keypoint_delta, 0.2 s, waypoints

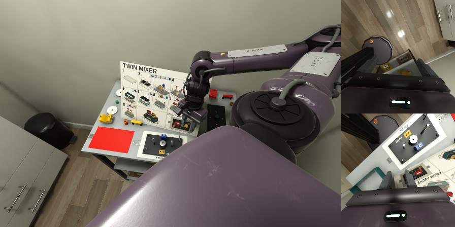R 77 563 315, -8 98 -20, -75 8 66, 36. L -413 494 -92, 0 100 0, -72 0 69, 110. Base. Head -46 56. Camera 687, 0 83 56, 100 0 0

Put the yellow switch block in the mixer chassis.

R530498504493501503506501515 L500500500 B500500500 E501500
